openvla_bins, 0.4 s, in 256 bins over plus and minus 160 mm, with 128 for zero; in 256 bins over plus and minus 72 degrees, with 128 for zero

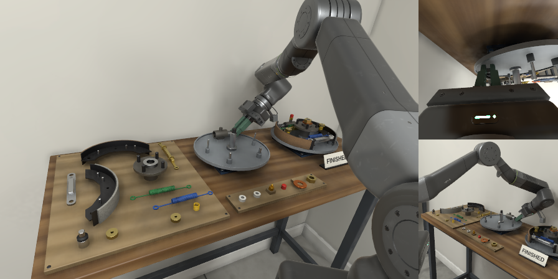R 94 -28 871, -69 72 -1, 45 42 -79, 8. Base. Camera 386, 9 -90 -43

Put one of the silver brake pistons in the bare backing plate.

121 129 125 128 128 129 0 128 128 128
